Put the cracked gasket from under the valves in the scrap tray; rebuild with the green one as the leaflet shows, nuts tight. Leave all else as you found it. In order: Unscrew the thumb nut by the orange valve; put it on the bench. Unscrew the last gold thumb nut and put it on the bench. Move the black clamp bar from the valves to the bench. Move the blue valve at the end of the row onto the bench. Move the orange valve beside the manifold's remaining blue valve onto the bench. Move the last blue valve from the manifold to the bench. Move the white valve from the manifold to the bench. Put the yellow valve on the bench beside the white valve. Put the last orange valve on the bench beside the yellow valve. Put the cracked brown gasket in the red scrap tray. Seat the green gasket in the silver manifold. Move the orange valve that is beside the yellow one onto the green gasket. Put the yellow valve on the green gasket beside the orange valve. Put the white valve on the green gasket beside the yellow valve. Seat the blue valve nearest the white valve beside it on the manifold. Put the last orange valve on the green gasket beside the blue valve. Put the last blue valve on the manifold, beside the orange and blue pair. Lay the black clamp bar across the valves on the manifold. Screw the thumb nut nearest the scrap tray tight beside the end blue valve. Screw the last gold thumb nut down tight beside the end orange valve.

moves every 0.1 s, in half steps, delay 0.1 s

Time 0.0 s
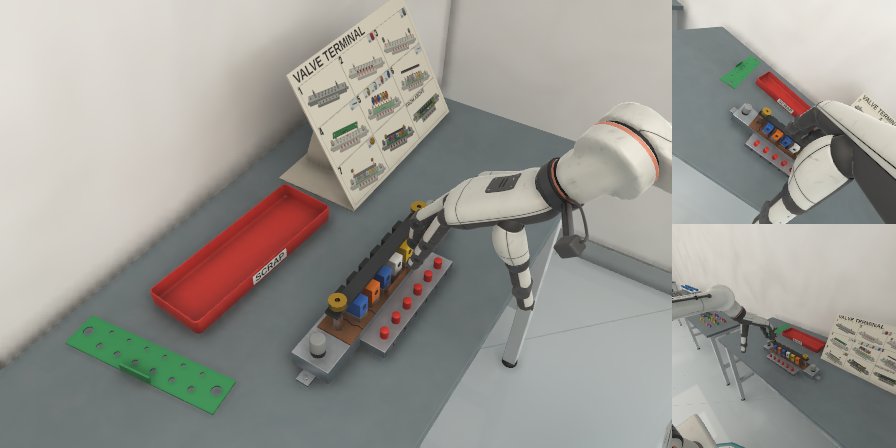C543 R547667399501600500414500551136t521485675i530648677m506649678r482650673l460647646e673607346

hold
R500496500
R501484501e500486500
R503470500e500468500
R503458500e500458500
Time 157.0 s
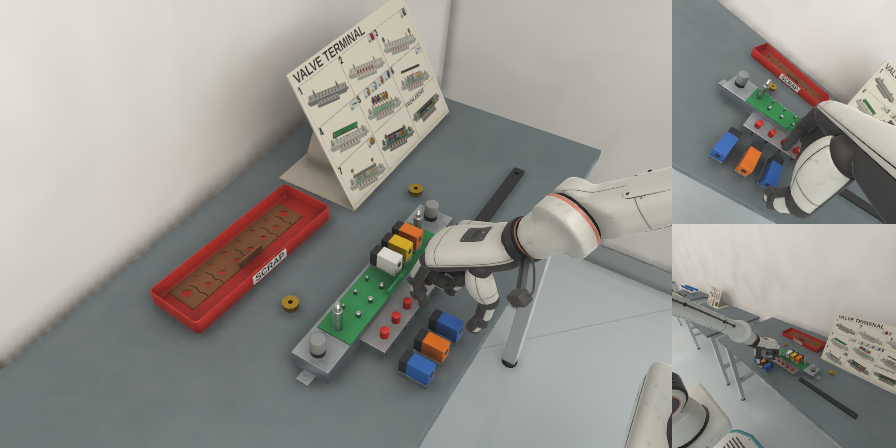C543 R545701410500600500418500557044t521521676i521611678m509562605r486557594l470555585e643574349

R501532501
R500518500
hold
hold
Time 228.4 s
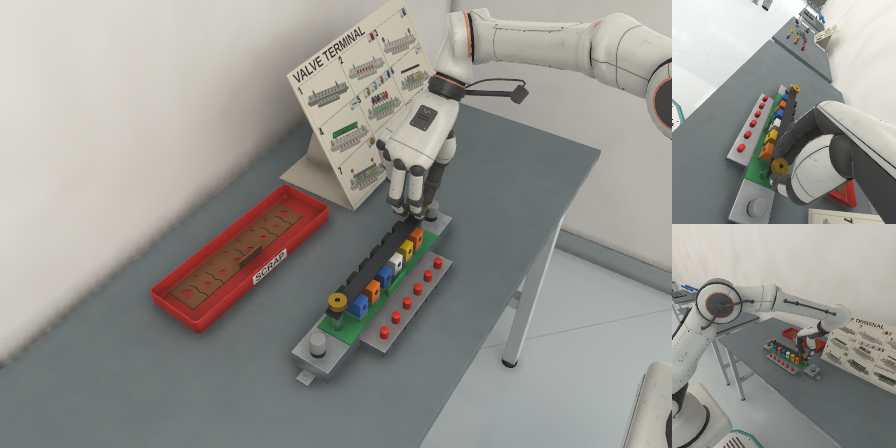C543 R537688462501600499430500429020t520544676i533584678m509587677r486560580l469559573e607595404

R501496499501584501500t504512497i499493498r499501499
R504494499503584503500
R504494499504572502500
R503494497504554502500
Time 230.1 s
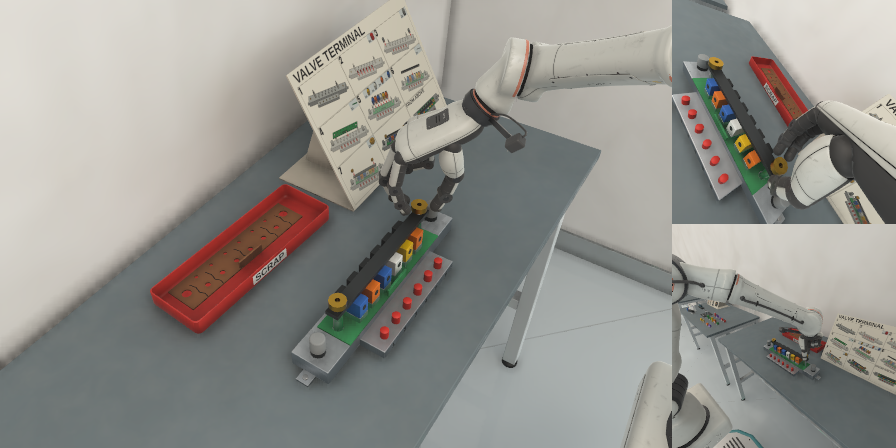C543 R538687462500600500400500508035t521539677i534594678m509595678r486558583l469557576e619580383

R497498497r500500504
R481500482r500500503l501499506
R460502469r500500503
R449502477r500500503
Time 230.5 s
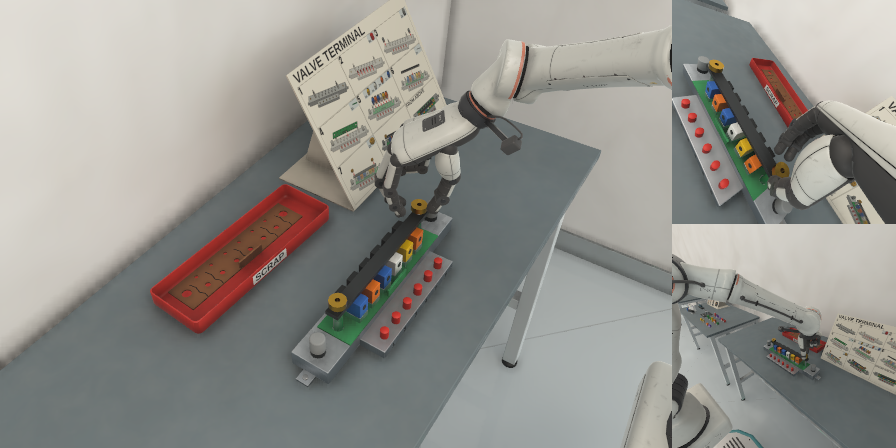C543 R535688459500600500400500508038t521536677i533595678m509595678r486557589l469556583e618580383

R448500496t501505500r500500503
R459500524t499507499r500500503l501500501
R476500544t497507499r500500503
R506498551t494503499
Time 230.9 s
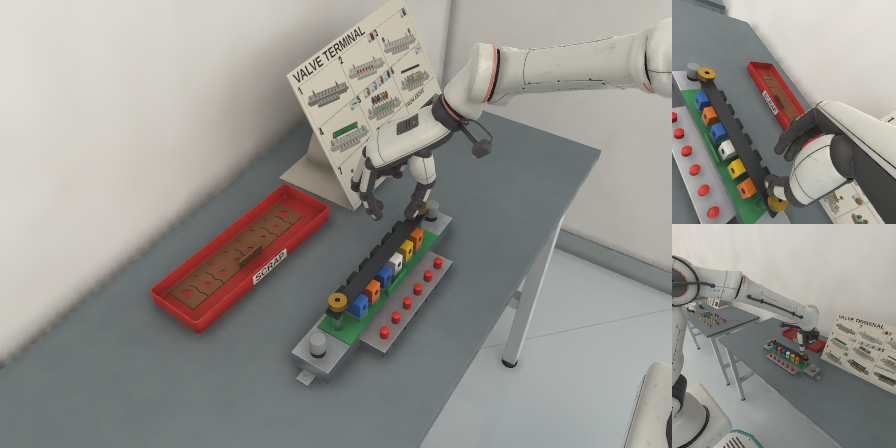C543 R525688460500600499400501508034t526540677i533595678m509595678r486557593l470555585e614582385

R535500541t494500500
R550500516t496497501
R553500492t498493502
R538500468t501490502
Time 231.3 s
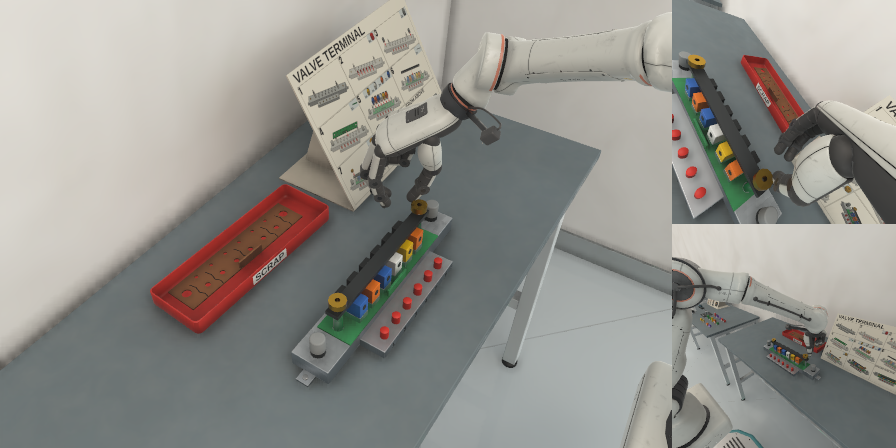C543 R531688467500600500400500508028t517546675i533595678m509595678r486557594l470555585e614583389

R519502453t504490502
R492502450t508494501
R469500461t509500500
R454500485t507504500
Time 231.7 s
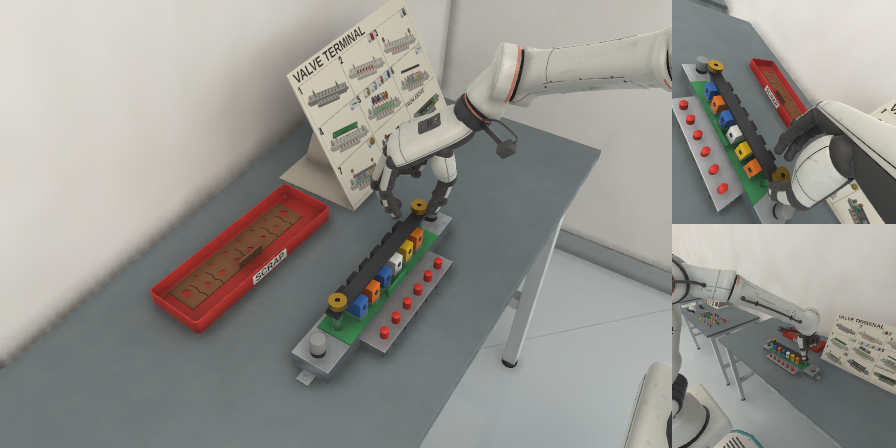C543 R533688459499600500400499508043t519530678i533595678m509595678r486557594l470555585e618580383

R451498509t504507499
R466498534t500508499
R492500548t497506499
R521498546t493504499
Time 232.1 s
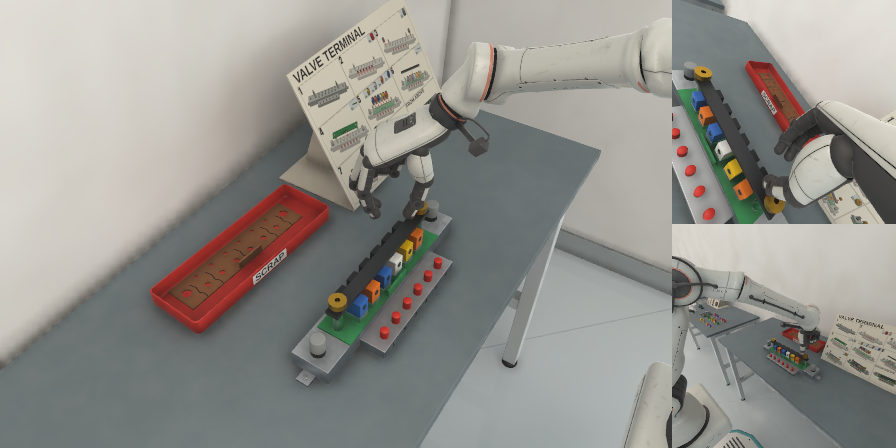C543 R524688462500600499400500508035t529539677i533595678m509595678r486557594l470555585e613582386

R544500530t492499500
R555500506t493494501
R553502481t496489502
R531504457t500486503
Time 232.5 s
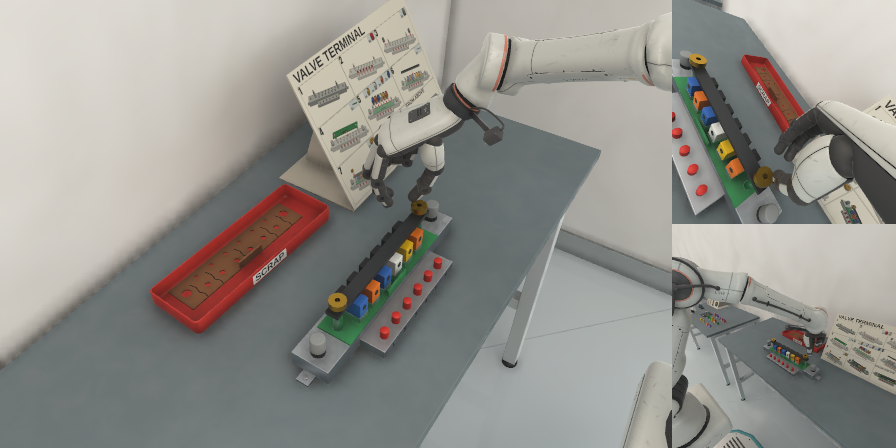C543 R532688467499600500400499508027t517547674i533595678m509595678r486557594l470555585e615583389

R506504448t505489502
R478500455t508496501
R460500471t508501500
R453500497t506506500
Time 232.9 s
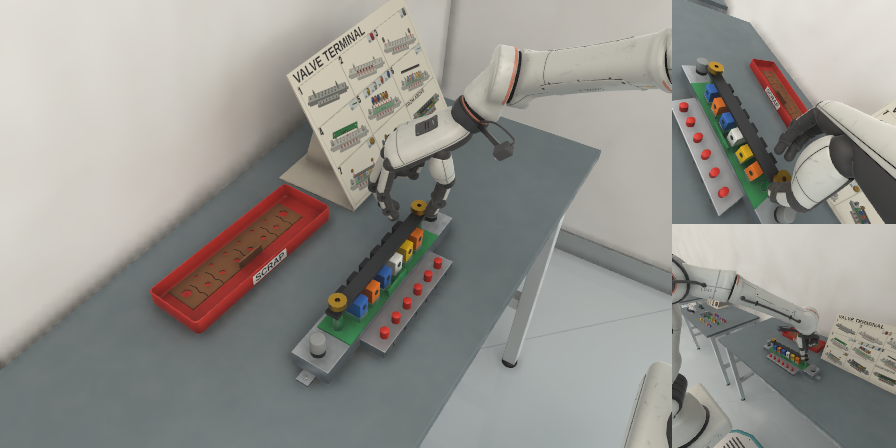C543 R532689458500600500400500508045t520529678i533595678m509595678r486557594l470555585e617580383

R457498521t502509499
R479498542t499510499
R505498553t495508499
R535500541t492503500
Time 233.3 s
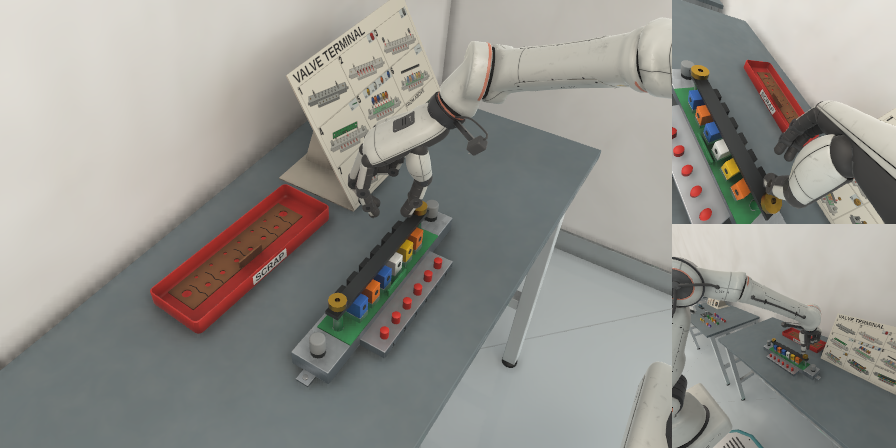C543 R524689463500600499400500508033t529541676i533595678m509595678r486557594l470555585e613583387

R553500519t492498500
R554502491t494492501
R542502469t499488502
R516502453t503488503
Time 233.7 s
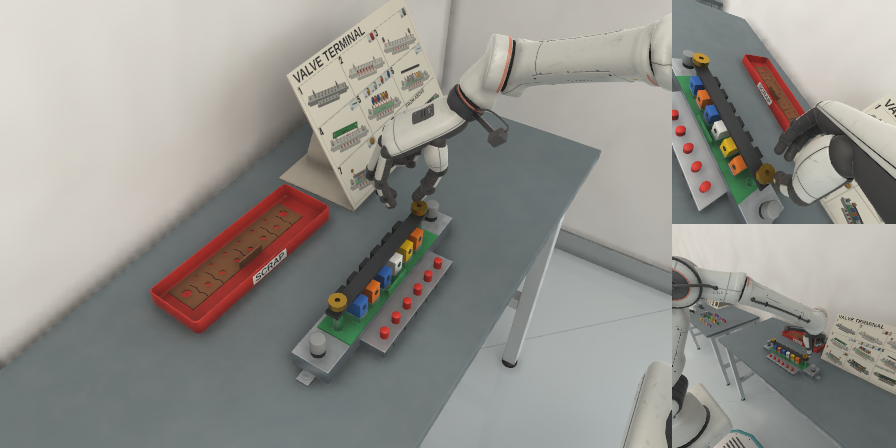C543 R533688466499600500400499508028t514545675i533595678m509595678r486557594l470555585e615583388

R494502449t508492502
R469500461t509498501
R455500481t508504500
R454498509t505508499
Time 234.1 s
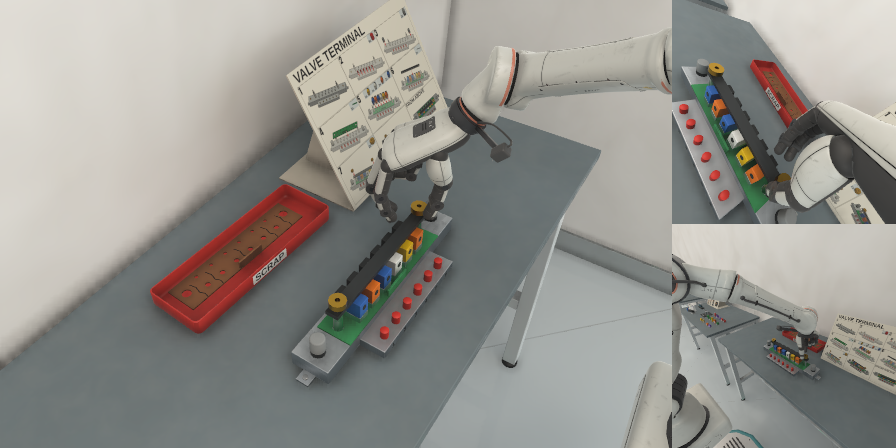C543 R531689458500600500400500508045t522529678i533595678m509595678r486557594l470555585e617580383

R463498534t501510499
R490498548t497509498
R521498549t493505499
R547500530t493500500
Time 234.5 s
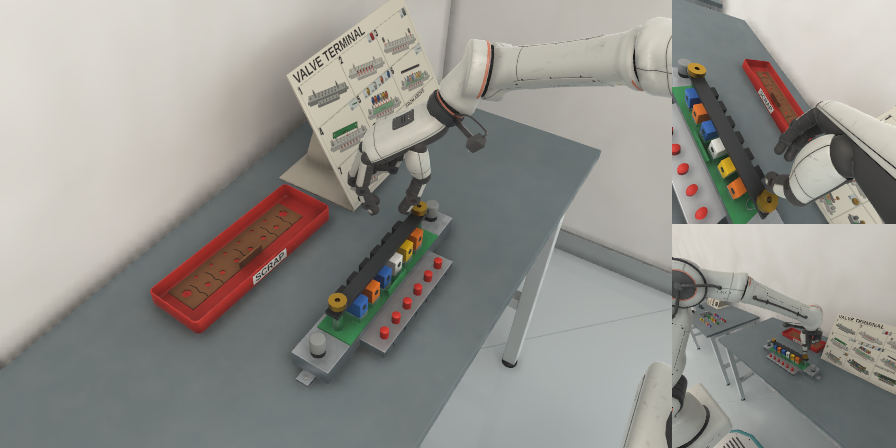C543 R525689464500600500400500508031t526543676i533595678m509595678r486557594l470555585e612583388

R556500505t495496501
R556500478t497490502
R550502460t501487503
R530504464t505489502
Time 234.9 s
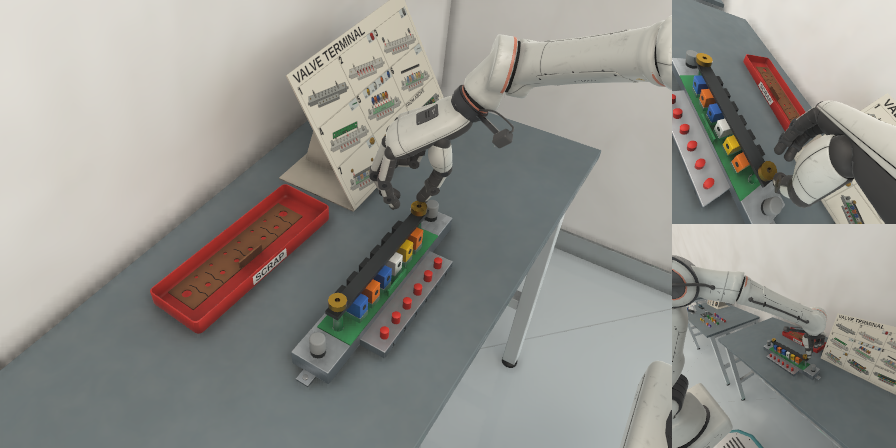C543 R535688465499600500400499508032t515542676i533595678m509595678r486557594l470555585e616582387

R511502485t505495501
Rt502500500
Rt501503500
hold
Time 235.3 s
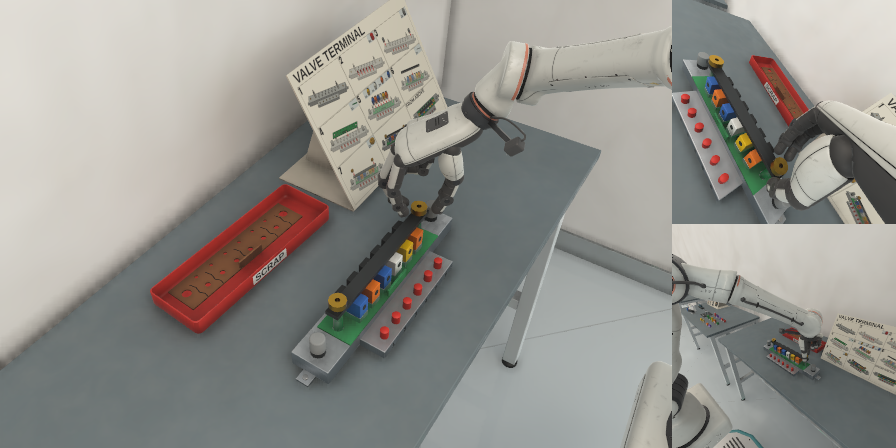C543 R537689462500600500400500508038t521536677i533595678m509595678r486557594l470555585e618580384

hold
R481498482
R460496469
R452496474
R451498494
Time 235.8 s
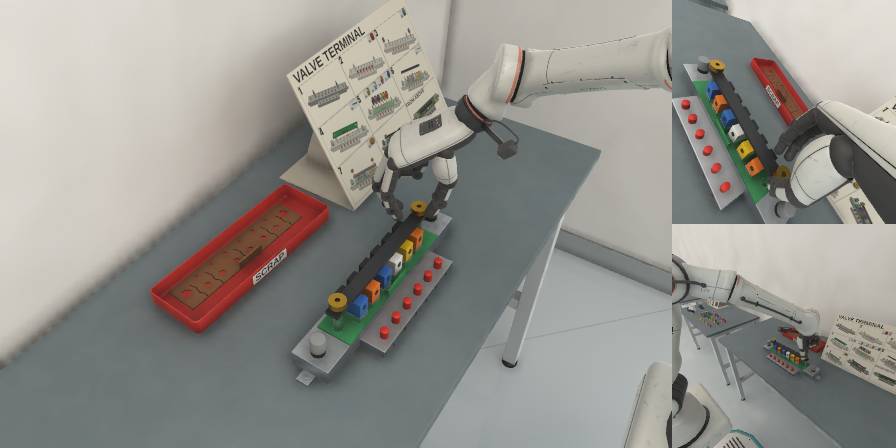C543 R533689458500600500400500508039t521535677i533595678m509595678r486557594l470555585e617580383

R457498521t499506499
R473498541
R501498548t495504499
R527498544t494501499
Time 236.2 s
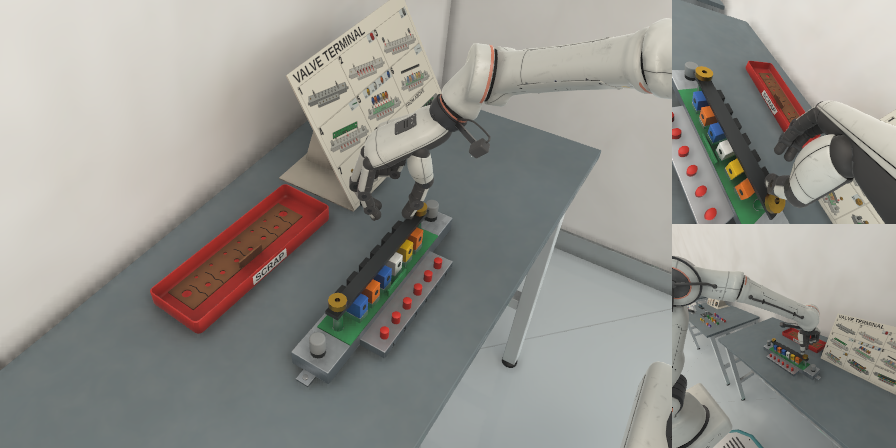C543 R524689461500600499400501508034t525540677i533595678m509595678r486557594l470555585e613583387

R546498523t496498500
R554500502t497494501
R552500477t500491502
R545502461t503489502
